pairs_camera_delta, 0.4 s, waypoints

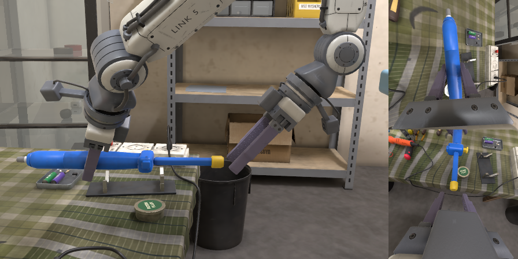R 71 53 695, -66 72 20, 1 -26 97, 45. L -182 62 706, -34 63 70, 1 -74 67, 31. Camera 780, 1 -97 -26

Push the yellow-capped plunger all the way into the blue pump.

R: position x=+7 y=+0 z=+0 rotation rx=+0.1 ry=+0.2 rz=-0.8 | L: position x=+0 y=+0 z=+0 rotation rx=+0.0 ry=-0.1 rz=+0.0 grip=-10
